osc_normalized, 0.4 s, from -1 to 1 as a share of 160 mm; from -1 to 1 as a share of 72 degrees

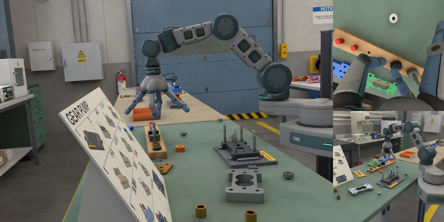R 441 -465 957, -1 1 -100, 75 66 0, 20, tips 0 -20 157, 124 0 138, 0 20 157, -124 0 138. Base. Camera 1162 625 1177, -57 -81 -16, -81 58 -6

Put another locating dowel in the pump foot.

[0.023, -0.118, -0.068, 0.001, -0.001, -0.014, 0.74, 0.000, 0.000, 0.000, 0.000, 0.000, 0.000, 0.000, 0.000, 0.000, 0.000, 0.000, 0.000, 0.000, 0.000, 0.000]
